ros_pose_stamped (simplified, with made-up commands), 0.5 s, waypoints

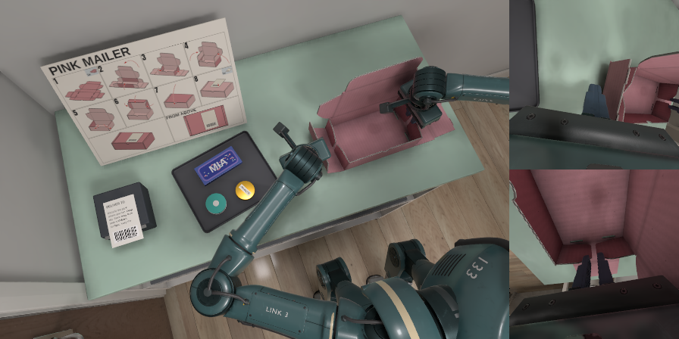R 500 -96 65, 5 -27 -96, 98 18 0, 14. L 472 212 74, 41 -27 -87, 9 -94 34, 0. Base. Camera 188 422 958, 29 -7 -95, -25 -97 0
right_pose: {position: {x: 0.4999, y: -0.0962, z: 0.0647}, orientation: {x: 0.633, y: 0.762, z: -0.088, w: 0.104}}
right_gripper: {position: 0.0136}
left_pose: {position: {x: 0.4717, y: 0.2123, z: 0.0743}, orientation: {x: 0.964, y: 0.081, z: 0.198, w: 0.159}}
left_gripper: {position: 0.0000}
base: {forward: 0.0000, left: 0.0000, turn_left: 0.000}

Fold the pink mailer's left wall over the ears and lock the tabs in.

right_pose: {position: {x: 0.4999, y: -0.0962, z: 0.0527}, orientation: {x: 0.635, y: 0.761, z: -0.089, w: 0.100}}
right_gripper: {position: 0.0074}
left_pose: {position: {x: 0.4728, y: 0.2121, z: 0.0730}, orientation: {x: 0.964, y: 0.081, z: 0.197, w: 0.159}}
base: {forward: -0.0002, left: 0.0003, turn_left: 0.000}
